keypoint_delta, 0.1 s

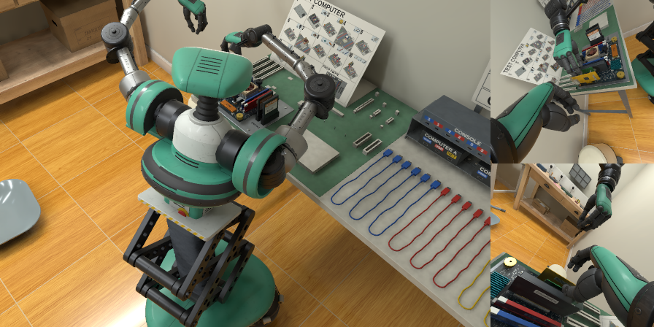R -63 993 1453, -16 97 19, -63 -24 73, 35, tips 15 22 125, 23 72 125, 6 71 125, -10 40 66, -22 39 59. L -200 941 1564, 0 100 1, -94 -1 34, 6, tips 15 -37 125, 23 -57 126, 6 -57 125, -10 -40 66, -21 -39 60. Base. Camera 1964, -1 74 67, 100 1 0

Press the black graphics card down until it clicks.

R501500500496500503502502497t500499500m500500500r500500500l500500500 L500500500496500501504500498t500500500m500499501r500500500l500500500 B500500500
